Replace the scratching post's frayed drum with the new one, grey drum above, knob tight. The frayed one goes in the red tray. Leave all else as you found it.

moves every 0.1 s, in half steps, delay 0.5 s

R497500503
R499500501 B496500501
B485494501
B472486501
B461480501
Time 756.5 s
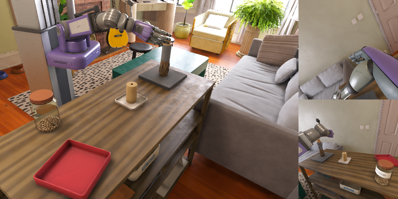C534 R521570494583527548549504413093t515490622i521603619m504605623r487605619l472601598e449568513

B457477499
B459478498
B467483498
B482490500
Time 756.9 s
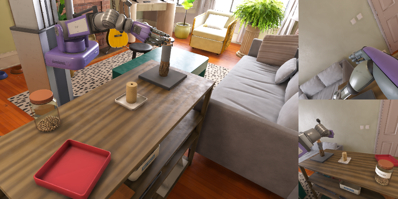C534 R516571492583527549549505413093t515490622i521603619m504605623r487605619l472601598e442568512

hold
hold
hold
hold
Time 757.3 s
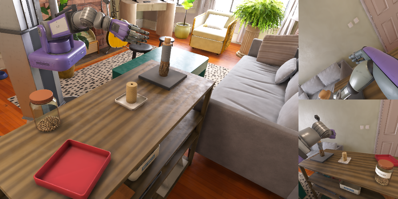C534 R494569488583527548549504413093t515490622i521603619m504605623r487605619l472601598e425567508

hold
hold
hold
R510502507500504503500
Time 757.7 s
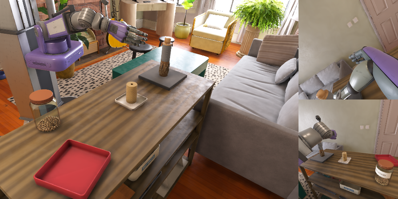C534 R495570487583527549549504413093t515490622i521603619m504605623r487605619l472601598e425568507

R519502512497508506500
R531502523498514511500
R541502532496520516500
R545502542495526520500
R547502549494528521500t500502500i500499501m500498500r500498500l500499501
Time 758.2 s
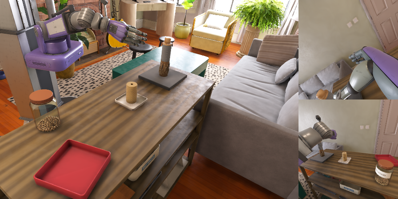C534 R495570487583528548548504413093t515490622i521603619m504605623r487605619l472602598e425567508

R540502557494530521500t500505500i500495501m500495500r500495500l500497502
R535502562495530523500t500508500i500492502m500492500r500492500l500494503
R528500567495530523500t500510500i500491502m500490500r500490500l500493504
R522502570495530523500t500511500i500494502m500489500r500490500l501492504
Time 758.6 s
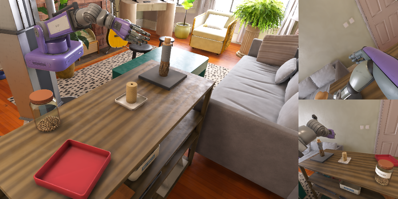C534 R501570492585536537538506408093t515490622i521603619m504605623r487605619l472602598e433563519

R517502573494530521500t500511500i500493502m500489500r500489500l501493503
R514504573494530521500t500511500i500492501m500489500r500489500l500493503
R512504569495526523500t500509500i500490501m500489500r500489500l500492503
R512504558496522519500t500506500i500494500m500495500r500496500l500496501
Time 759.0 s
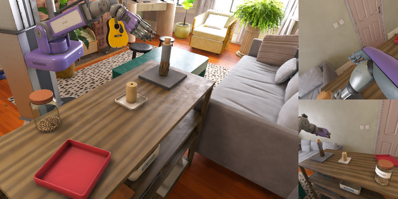C534 R509570504584551517516507401086t515497622i521597621m504599623r488599620l472597601e444557538

R509504541498516514500t500505500i500494500m500496500r500497500l500495501
R507504525497510509500t500501500i500499500m500499500l500497501
R505504513499504504500t501506499i500493500m500495499
Rt500496500i500498500m500499500l500502500
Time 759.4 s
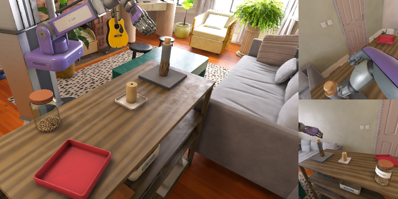C534 R511570519576564496492503400061t515510622i521587623m504585623r488585620l472588605e455552558

Rt500499500l500499500
Rt499499500l500499500
Rm500501500
Rt500501500
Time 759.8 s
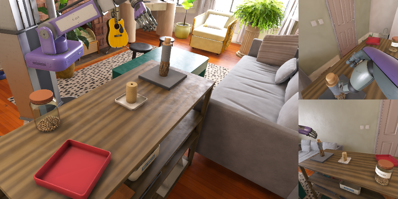C534 R512570526570570486481500402050t515515622i521581623m504580623r488581620l472582606e460551566

R504506501l500499500
R506508503
Rl501499500
hold
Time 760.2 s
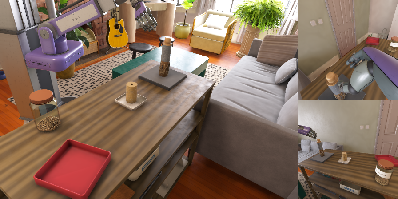C534 R512570526570571487481500402048t515516622i521579623m504579623r488580620l472581606e460551566

hold
R507506501502502504500
R511506500503502508500
R520506499505504518500
R525508496507506525500
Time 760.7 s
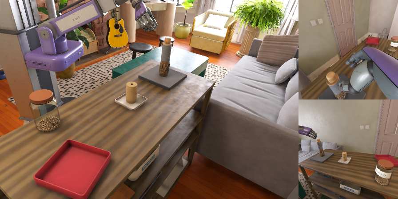C534 R513571526570571487481500402048t515516622i521579623m504579623r488580620l473580606e461551566

R532510495508506529500
R534510493510508531500
R535510494510508534500
R535510494510508534500
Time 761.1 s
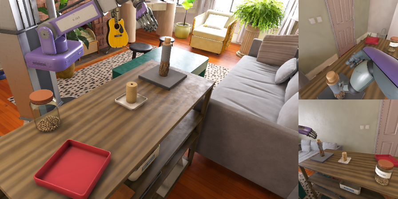C534 R514572526564576487479501402048t515516622i521579623m504579623r488580620l473580606e465549565

R535510494510506534500
R535510494510506534500
R535512494510508534500
R534512493508508532500
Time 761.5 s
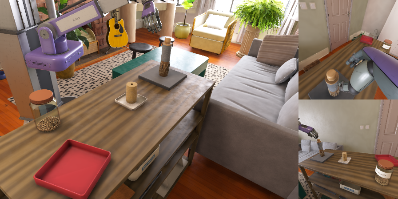C534 R520574524544589490474502404048t515516622i521579623m504579623r488580620l473580606e482543563

R534516493508506529500
R530522495508506527500t500501500i500498500m500498500r500498500l499490501
R520536496505504518500t500504500i500495500m500495500r500495500l499487501
R511546500502502510500m500495500r500495500l500488501
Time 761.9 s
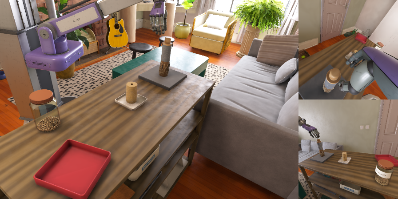C534 R527576523517598495467501406048t515516622i521579623m504579623r488580620l473580606e502539559

R506542500i500495500m500495500r500495500l500493500
R504530501t500504500i500495500m500495500r500494500l500495500
Rt500504500i500495500m500495500r500494500l500496500
Rt500505500i500495500m500495500r500494500l500496500
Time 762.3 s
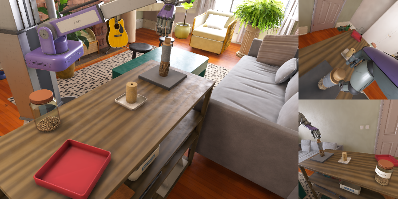C534 R531580522501600500464500407045t515517622i521577623m504577623r488578620l472572607e516541555

R501504501t500505500i500495500m500495500r500494500
Rt500505500i500495500m500495500r500494500l500497500
Rt500501500i500501500m500495500r500494500l500497500
Rt500507498i500495499m500498499l501502500
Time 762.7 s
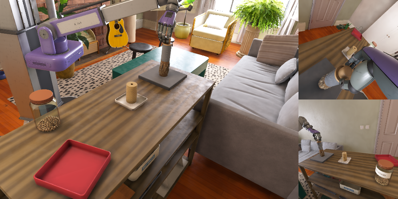C534 R532586522500600500463500407034t515522622i521571623m504571623r488571620l472563608e517546555

Rt502522493i499487497m500495498
Rt503529489i499482496m500493497
Ri499483496
Rt503528489i499481496m501491497r500498500
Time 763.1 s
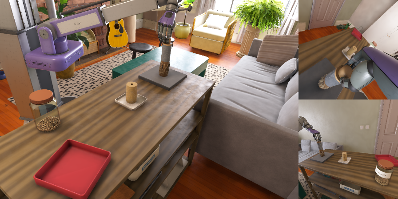C534 R531586522500600500463500407028t515524623i521568623m504566623r488564620l472559608e517546555

Rt503529489i499481495l500499500
R501508501t503531487i499479494m501490496
R503514503t503532486
R503516503t503534485i499478494m500490496
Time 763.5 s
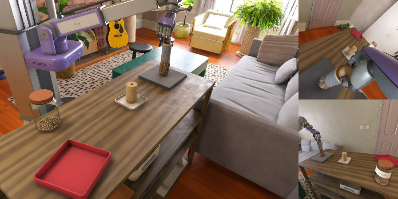C534 R532586522500600500463500407025t516527622i521568623m504566623r488561620l473562608e517546555

R504518501501498501500t504537483i499476493m500489496
R504520501501486501500t504537482
R501518501501472501500i499475492
R501518501500458500500i499476493
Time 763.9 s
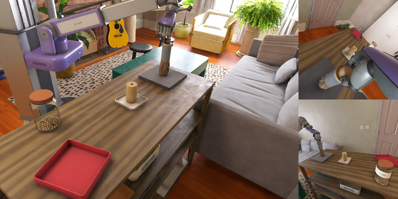C534 R531587522500600499463499407024t516527622i521568623m504565623r488560620l473561608e517547555

R503518500500446500500
R503518500501436501500
R501518501501426501500
R501518501500416500500
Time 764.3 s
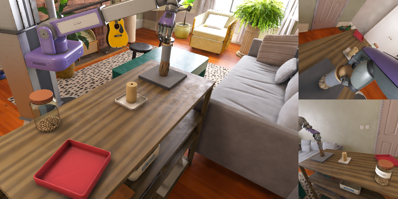C534 R532587522500600500473500404024t516528622i521568623m503565623r488560620l473561608e515547556

R501516501500408500500
R503516500500404500500
R503514500500404500500
R503514500500404500500
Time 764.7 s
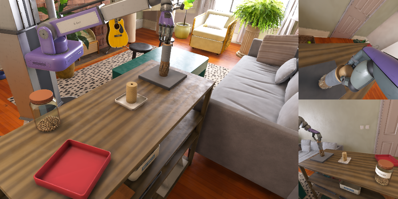C534 R532587522500600500519500402024t516528622i520568623m503565623r488560620l473561608e503547555

R504512501503404500500
R503512503503404500500
R503510503500404500500
R503510503500404500500
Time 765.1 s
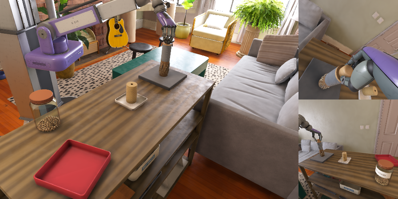C534 R532587522500600499583500444024t516528622i520568623m503565623r488560620l473561608e488548545

R503508503500408500500
R504508501501416501500
R504506501501434501500
R503506503501462501500
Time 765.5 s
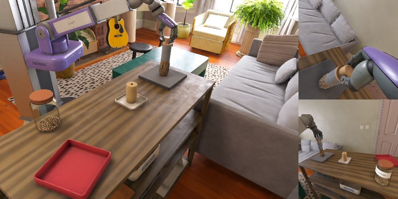C534 R532586522500600499600500503024t516528622i520568623m503565623r488560620l473561608e485547529

hold
R503506503500498500500
hold
Rt503529488i500481495m501491497
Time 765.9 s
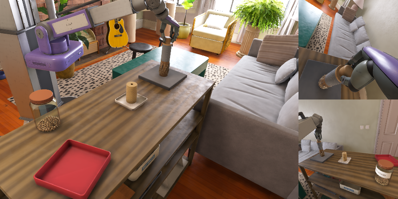C534 R532586522500600499581500559024t516528622i520568623m503565623r488560620l473561608e493546515

R503506503500502500500t501510497i500494499m500497499
R503504503500504500500t500499500i500501500m500501500
Rr500501500l500501500
R503506503500508500500i500501500m500501500r500502500l500502500
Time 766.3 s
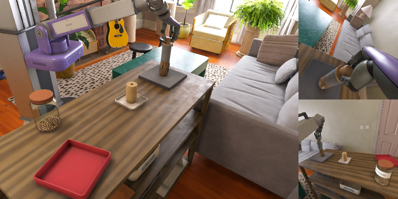C534 R532586522501600500577500563024t516528622i520568623m503565623r488560620l473561608e493546514

R504504501500538500500t500500499m500501500r500502500l500502500
R501504501500572503500t501498500i500503500m500503500r500504500l500504500
R501504501499596501500t501494500i500506500m500506500r500508500l500508500
R503504503500604500500t500494500i500506500m501507500r500513500l500509500
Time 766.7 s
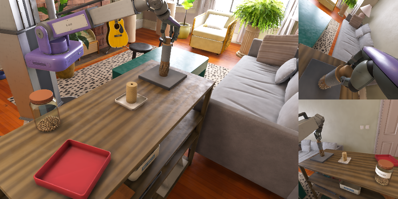C534 R532586522501600500579499562028t515525622i520570623m503567623r488560620l473562608e493546515

R503502503499606499500t499497500i500503500l500509500
R503502503499606499500i500499500m501502500l500506500
R503502503497608500500t500501500
R503504503499608501500
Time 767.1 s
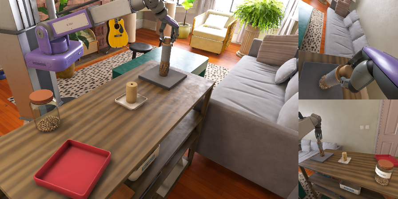C534 R532587521499600500598501519034t516523622i520573623m503570623r488565620l473567608e486547524

R504502501499608501500t500501500l500501500
R504502501497606500500
R503502503497606500500
R503504503499606501500t500502500i501493499m500498499r500497500l500498500
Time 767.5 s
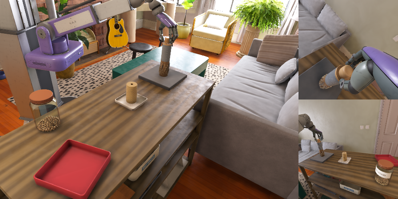C534 R531586522500600501583501444040t515520622i520575623m504575623r488575620l473576607e487547543

R504504501500592503500t500505500i501490499m500494499r500494500l500495500
R503502503500572503500i500492500m500495500r500494500l500496500
R503502503499542501500t500504500i499500500m500496500r500494500l500495500
Rt500499500i500502500m500496500r500494500l500493500
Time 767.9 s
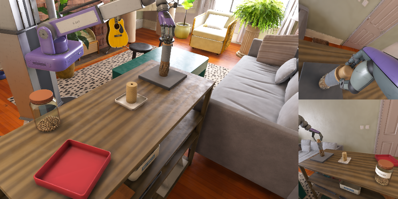C534 R531586522501600500517500401039t515520622i520574623m504575623r488575620l473577607e502547555

R503504503500502503500m500496500r500494500l500493500
Rm500496500r500494500l500494500
Rt500501500i500498499m500501500l500496500
R501504501500494500500t501507499i499490499m500499500
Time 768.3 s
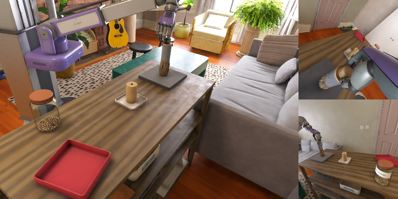C534 R532586521501600500464500407030t515524622i521568623m504569623r488568620l473571607e517546555

R501504501500462500500t501513497i499488498m500498499
R503504503500426500500t501513497i499488498m500497499
R503504503500406500500t501513496
R503504503500396500500t501514496i500487498m500497499
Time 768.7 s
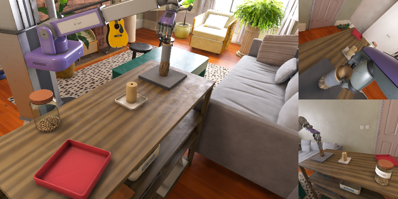C534 R532586522500600500464500407030t515523622i521569624m504567623r488561620l472563608e517546555

R501504501500390500500
R501504501501390499500
R503504503500392497500
R503504503500392497500
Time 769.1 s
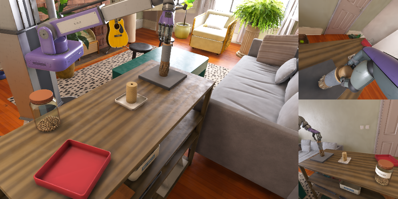C534 R532586522499600500519500402026t515526622i521568623m504566622r488561620l472562607e505546555

R500504503501392499500
R501504501501392499500
R501504501501390499500
R501504501501394499500
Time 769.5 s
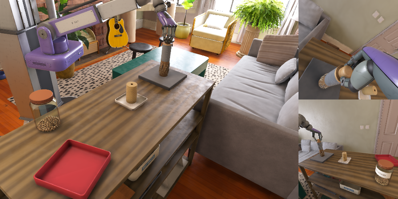C534 R532586521499600500579500438025t515526622i521567623m504566622r488561620l472562607e488547544

R501502501501406501500
R501502501501426501500
R501504501503458500500
R501504499503484500500
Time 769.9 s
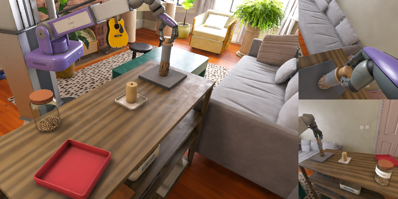C534 R532586522500600499599500514025t515526622i522567623m504566622r488561620l472562607e486547526

hold
R503504500499500501500
hold
hold
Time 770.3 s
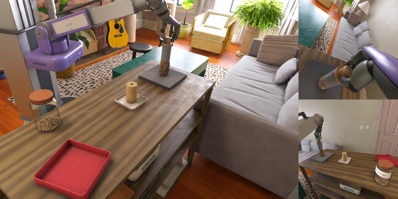C534 R532586522501600500578499563025t515525622i522566623m504566622r488561620l472562607e493546515

R501504501500504500500t501511497i499491498m500499499
R501504501500506500500t500504499i500497500m500499500
Rt500499500i500501500m500501500
R503504500500508500500r500501500l500501500
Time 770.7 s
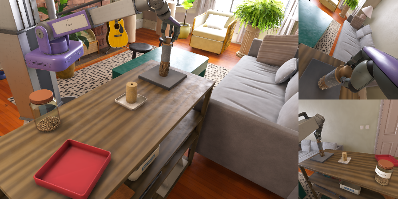C534 R532586522500600500577500564025t515525622i522566623m504566622r488561620l472562607e494546514

R503504500500538500500t501499500i500501500m500501500r500502500l500502500
R501504501499574501500t501499500m500501500r500502500l500502500
R501504501499594501500t501497500i500502500m500503500r500504500l500504500
R503504503500602500500t500495500i499508499m500506500r500508500l500509500
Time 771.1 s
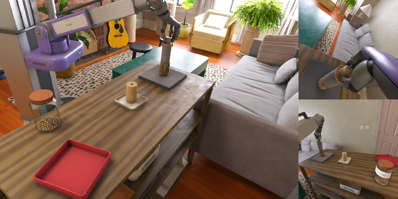C534 R532586522501600500579500562027t514525622i522568623m503566623r488561620l472562607e493546515

R503504503500606500500t500497500i499508498r500510500
R503502503499608499500t500499500i499504499r500509500l501506500
R504502501497606500500i500500499
R503504503499608501500i500498500m501501500l500503500
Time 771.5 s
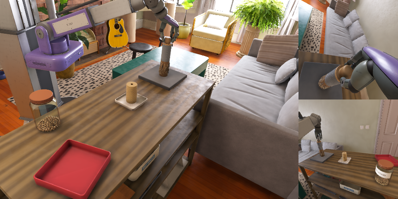C534 R532586522499600500598501519031t515523622i522570624m503568623r488563620l472565608e486546525

R503504503499608501500l499503500
R503502503497608500500
R503502503499606501500l500501500
R504504504500604503500t500502500m500499500r500497500l500498500
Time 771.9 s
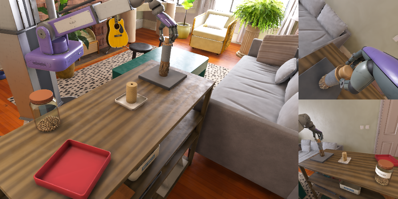C534 R532586521500600501583500444039t515520622i521576623m503573623r488574620l473574608e487547543

R506504503500592503500t500505500i500496500m500496500r500493500l500495500
R504504504499572504500
R503504503499540504500t500504500m500496500r500493499l500494500
R503504503500514503500t500499500i500496500m500496500r500493499l500492500
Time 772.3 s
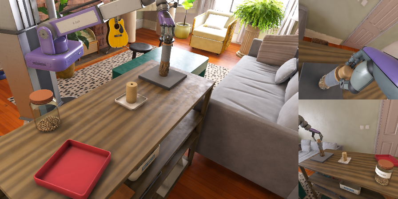C534 R531586521501600501516500401039t515520622i521574623m504574623r488575620l472576607e502546554

Rm500496500r500494500
Ri500496500m500496500r500496500l500494500
R504504501500500500500i500501500m500496500r500496500
R503504503500494500500t501501500i500499500m499500500r500499500l501500500
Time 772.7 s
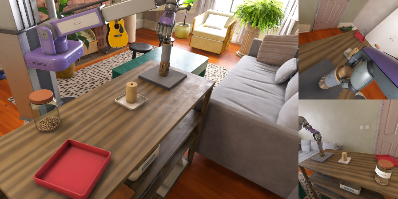C534 R532586522500600500464500407031t514524622i521571623m504570623r488566619l472570608e517546555

R503504503500462500500t501507499i500497500m500499500r500502500
R503504503500426500500t501512497i500494499m500498499l500502500
R501504501500404500500t501509498i500495499
R503504500500396500500t500509498i500494499m500497499
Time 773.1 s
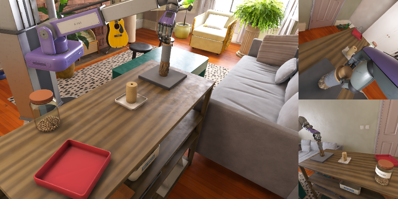C534 R532586521500600500463500407029t515523622i521569623m504566623r488561619l472563608e517546555

R503504500500392500500t500510498i500493499
R503504503500392497500t500512497m500497499
R503504503500394497500t500514496i499492498
R501504501501394499500t500513496
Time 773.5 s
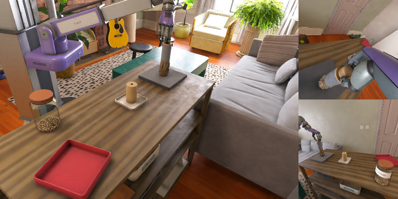C534 R532586522499600500509500400026t516526621i521568623m504566623r488562619l472564608e505546555

R503504500501392499500t501515496i499490498m501494498r500498500l500498500
R503502500501392499500
R503502500501392499500
R504504501501392499500
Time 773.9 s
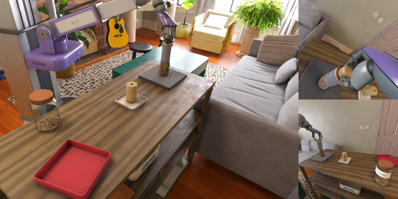C534 R532586522499600500578500438026t515526622i521568623m504566623r488563619l472565608e488547545

R504502501503408500500
R501502501501426501500
R501504501501458501500
R503504500501486501500t499515496m500495499
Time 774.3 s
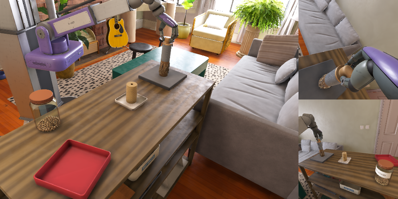C534 R532586522500600499599500514025t516526622i521568623m504566623r488561619l472563608e486546526

Rt498510497i500492498m500496499
Ri500492499
Rt499507498i500494499m500497499
R503504503500502500500t500503500i500498500m500499500
